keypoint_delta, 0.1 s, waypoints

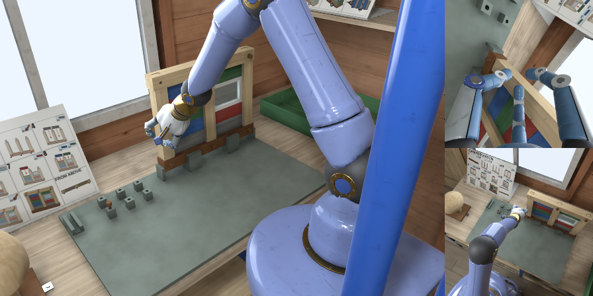R -197 531 939, -50 73 47, -46 -68 57, 25, tips 0 -21 147, 18 10 146, -18 10 147. Base. Camera 1519, -2 53 85, 100 3 0

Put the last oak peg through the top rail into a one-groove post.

R455519483530521471519529484t500501499i500500500m501500500 B500500500
